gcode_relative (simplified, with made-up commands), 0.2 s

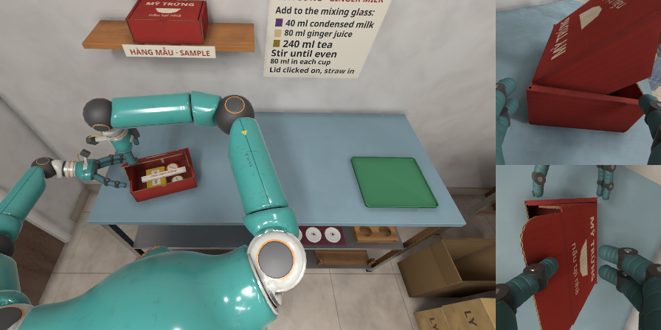R 530 57 229, 34 1 -94, 94 2 34, 41, tips 0 -30 145, 12 28 147, -12 29 146. L 581 141 82, -8 -94 -33, -98 3 17, 126, tips 0 72 145, 12 -71 147, -12 -71 146. Base. Camera -47 -132 833, 57 -19 -80, -29 -96 2

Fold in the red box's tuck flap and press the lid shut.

T1 G91 G1 X0.0 Y0.0 Z0.0 A0.0 B0.0 C0.0 S43.1
T2 G91 G1 X0.1 Y-19.4 Z-1.5 A0.0 B0.0 C0.0 S126.0
